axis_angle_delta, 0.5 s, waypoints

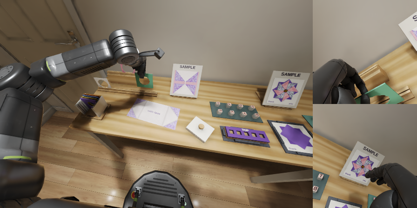R 423 -532 266, 0 0 -100, 95 -30 0, 96, tips 15 -12 123, 21 106 124, 4 106 125, -13 107 122, -28 104 102. L 565 133 180, 12 0 -99, -99 -5 -12, 0, tips 17 -37 106, 19 -50 108, 7 -43 67, -10 -40 60, -21 -39 54. Base. Camera 135 8 491, 63 9 -77, 13 -99 -2

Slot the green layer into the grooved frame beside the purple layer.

right position: 0.0 0.1 0.0; thumb: 0.0 0.0 0.0
left position: -5.6 10.4 1.4; rotation: 0.04 0.23 -0.97 0.7; thumb: 0.1 -0.9 -0.6; index: 0.2 0.9 -0.6; middle: 0.0 0.0 -0.3; ring: 0.0 -0.1 -0.3; little: 0.0 -0.1 -0.3
base: 0.0 0.0 0.0
